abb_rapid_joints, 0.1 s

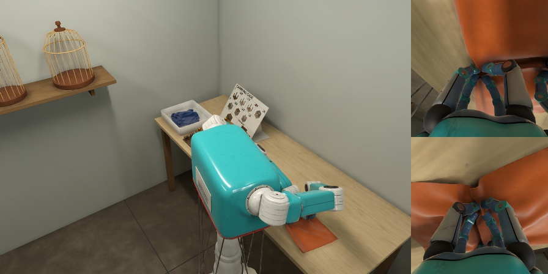R joints 76 10 -108 64 89 -53 -140, 437 -35 14, 1 0 -100, -85 -53 0, 6, tips 0 -7 123, 11 0 123, 0 12 120, -10 0 122. L joints 48 6 -77 81 -133 84 121, 314 -25 13, 0 0 -100, 79 61 0, 9, tips 0 14 119, 5 0 124, 0 -8 124, -13 0 119. Torso joints 570. Base. Camera -420 -893 1353, 26 76 -59, 94 -34 -2
T_ROB_R: MoveAbsJ [75.7,10.4,-108.2,64.0,89.0,-52.8,-140.2], vmax, fine, tool0;
T_ROB_R: g_MoveTo 5.8;
T_ROB_R: Set_thumb [0.0,-7.0,122.8];
T_ROB_R: Set_index [11.2,0.0,122.7];
T_ROB_R: Set_middle [0.0,12.3,120.0];
T_ROB_R: Set_ring [-10.2,0.0,122.3];
T_ROB_L: MoveAbsJ [47.6,5.9,-77.5,81.4,-133.4,83.9,121.1], vmax, fine, tool0;
T_ROB_L: g_MoveTo 8.8;
T_ROB_L: Set_thumb [0.0,14.3,118.8];
T_ROB_L: Set_index [5.0,0.0,124.0];
T_ROB_L: Set_middle [0.0,-7.9,123.6];
T_ROB_L: Set_ring [-12.6,0.0,119.2];
Set_torso [570.4];
Set_base [0.0,0.0,0.0];

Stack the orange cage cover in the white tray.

T_ROB_R: MoveAbsJ [76.2,11.0,-108.1,65.0,89.0,-53.0,-139.7], vmax, fine, tool0;
T_ROB_R: g_MoveTo 0.0;
T_ROB_R: Set_thumb [0.0,15.9,106.7];
T_ROB_R: Set_index [-20.2,0.0,99.6];
T_ROB_R: Set_middle [0.0,-10.7,103.6];
T_ROB_R: Set_ring [19.4,0.0,99.6];
T_ROB_L: MoveAbsJ [47.7,6.1,-77.4,82.2,-133.2,84.4,121.4], vmax, fine, tool0;
T_ROB_L: g_MoveTo 0.0;
T_ROB_L: Set_thumb [0.0,2.6,111.8];
T_ROB_L: Set_index [-26.3,0.0,95.4];
T_ROB_L: Set_middle [0.0,25.7,96.9];
T_ROB_L: Set_ring [9.7,0.0,104.9];
